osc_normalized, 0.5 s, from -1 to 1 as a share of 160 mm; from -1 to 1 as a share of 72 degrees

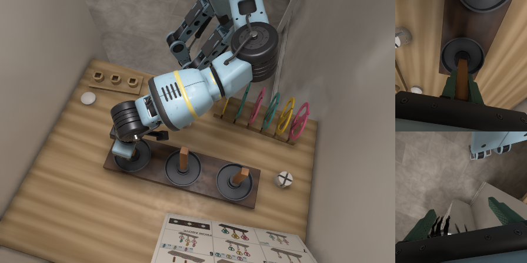R 255 -338 399, 0 0 -100, 0 100 0, 110. L 509 548 123, 17 -13 -98, 62 78 0, 19. Base. Camera 464 832 834, -21 -32 -92, -91 41 7

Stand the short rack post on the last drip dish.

[0.000, 0.000, 0.000, 0.000, 0.000, 0.000, -1.00, 0.000, -0.002, -0.076, 0.000, 0.000, 0.000, 0.99, 0.000, 0.000, 0.000]
